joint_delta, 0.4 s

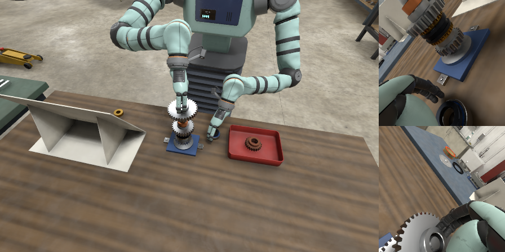R joints 66 31 -50 99 72 -104 86, 528 -21 219, 0 0 -100, 96 26 0, 35, tips 13 15 105, 18 63 105, 3 63 105. L joints 27 28 -44 107 37 -86 67, 448 90 23, 0 0 -100, -97 26 0, 69, tips 13 0 104, 18 -80 105, 3 -82 105. Torso joints 297. Base. Camera 950 115 625, -63 -17 -76, -27 96 1

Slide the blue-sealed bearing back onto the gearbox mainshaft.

R461489480485436551476486t504536486i499475492m501488496 L496497493486484522495499t500501500i500501500m500503500 B500500500
